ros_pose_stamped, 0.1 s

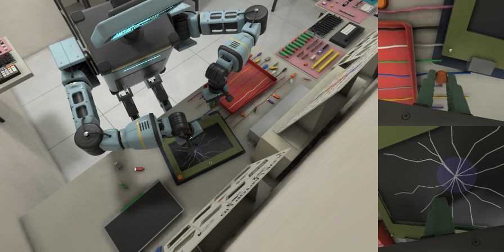R 518 57 29, 4 35 -94, -9 -93 -35, 0. L 410 223 53, 0 0 -100, -8 -100 0, 19. Base. Camera 899 -174 907, -45 24 -86, 52 86 -4
right_pose: {position: {x: 0.5185, y: 0.0575, z: 0.0291}, orientation: {x: -0.983, y: 0.047, z: -0.011, w: 0.178}}
right_gripper: {position: 0.0000}
left_pose: {position: {x: 0.4103, y: 0.2229, z: 0.0525}, orientation: {x: -0.999, y: 0.042, z: 0.000, w: 0.002}}
left_gripper: {position: 0.0188}
base: {forward: 0.0000, left: 0.0000, turn_left: 0.000}

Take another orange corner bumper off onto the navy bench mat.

right_pose: {position: {x: 0.5180, y: 0.0563, z: 0.0171}, orientation: {x: -0.984, y: 0.048, z: -0.008, w: 0.172}}
right_gripper: {position: 0.0003}
left_pose: {position: {x: 0.3980, y: 0.2263, z: 0.0245}, orientation: {x: -0.999, y: 0.042, z: 0.003, w: 0.001}}
left_gripper: {position: 0.0005}
base: {forward: -0.0002, left: 0.0000, turn_left: 0.000}
